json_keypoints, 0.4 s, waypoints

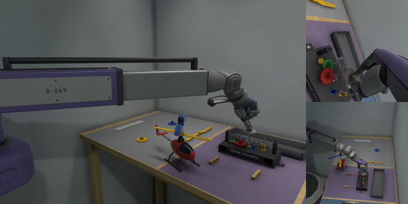R 758 -475 116, 6 -42 -91, 99 13 0, 0, tips 15 40 122, 16 63 122, 6 34 78, -8 30 71, -17 31 63. Base. Camera -100 -628 399, 80 56 -22, 57 -82 -3
{"arm": {"points": [750.7, -424.7, 224.7, 748.1, -475.9, 115.7, 767.9, -473.2, 115.8], "thumb": [15.5, 40.2, 121.7], "index": [15.7, 62.9, 122.0], "middle": [6.5, 33.8, 77.8], "ring": [-8.5, 30.0, 70.5], "little": [-17.4, 31.2, 62.5]}, "base": [0.0, 0.0, 0.000]}

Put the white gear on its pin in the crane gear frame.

{"arm": {"points": [751.3, -427.6, 216.9, 748.3, -477.6, 107.3, 768.0, -474.2, 107.1], "thumb": [15.4, 45.0, 119.9], "index": [15.7, 58.7, 121.1], "middle": [6.6, 33.3, 78.0], "ring": [-8.8, 30.0, 69.8], "little": [-16.6, 31.3, 63.2]}, "base": [0.2, 0.1, 0.000]}
